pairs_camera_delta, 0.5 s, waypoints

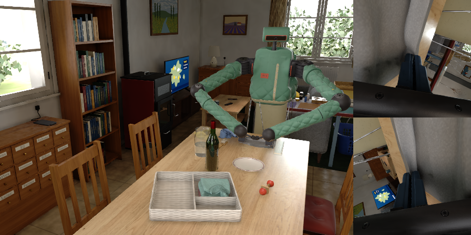R 504 144 2188, 33 24 91, -19 96 -19, 2. L 674 164 2120, 33 24 91, 19 -96 19, 2. Base. Camera 811, 0 -95 -30

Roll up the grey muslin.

R: position x=-3 y=-2 z=-8 rotation rx=+0.1 ry=-0.1 rz=+0.0 grip=+3 | L: position x=-1 y=-1 z=-7 rotation rx=+0.0 ry=+0.0 rz=-0.1 grip=+3 | base forward=+0 left=+0 turn_left=+0.0
